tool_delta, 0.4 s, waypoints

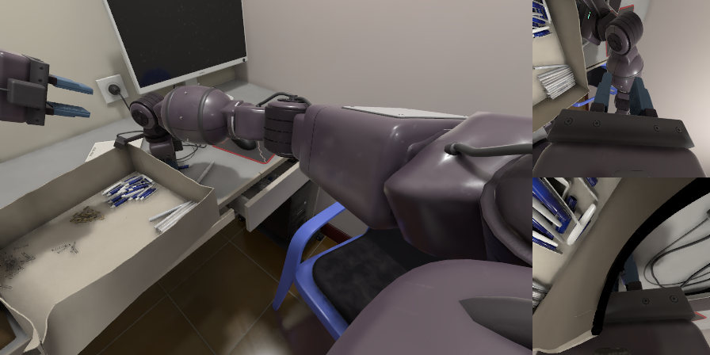R -274 431 527, 0 100 0, -34 0 94, 13. L -330 177 406, 54 53 66, 32 -85 42, 30. Camera 443, 0 67 75, 100 0 0

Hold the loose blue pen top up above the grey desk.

R498500499500500500508 L500500500
